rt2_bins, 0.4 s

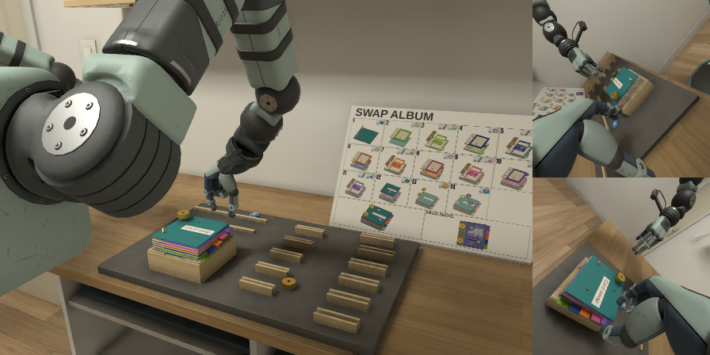R 438 -80 139, 0 1 -100, 26 97 0, 22, tips 13 15 104, 13 64 105, 6 36 62, -8 33 55. L 457 179 140, 0 -1 -100, 1 100 -1, 81, tips 13 11 103, 20 -89 104, 5 -89 105, -8 -34 55. Base. Camera -209 -526 470, 83 45 -33, 47 -88 -3

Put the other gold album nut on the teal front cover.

0 117 63 111 128 128 127 183 128 128 128 128 128 128 128 128 128 128 128 128 128 128 128 128 128 128 0 128 128 128 128 128 128 128 128 128 128 128 128 128 128 128
